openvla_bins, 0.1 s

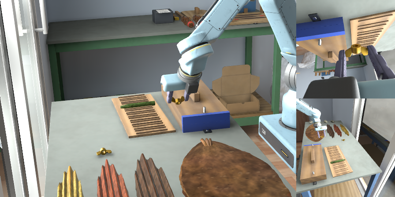R 109 -5 1484, -10 68 73, -96 12 -24, 42. Camera 627, -5 -94 -34

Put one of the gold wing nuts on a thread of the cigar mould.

141 127 138 156 110 135 112
